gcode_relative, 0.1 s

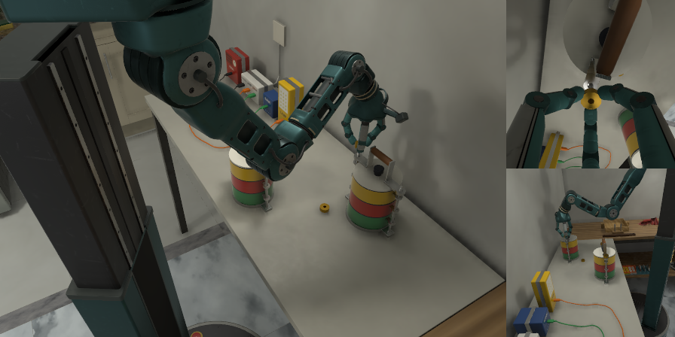R 438 346 207, 0 0 -100, -94 -34 0, 22, tips 0 -18 152, 17 10 152, -17 10 152. Base. Camera 231 -504 860, -7 75 -66, 100 6 -4

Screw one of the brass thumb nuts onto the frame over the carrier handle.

G91 G1 X0.2 Y0.0 Z-1.2 A0.0 B0.0 C1.8 S7.2
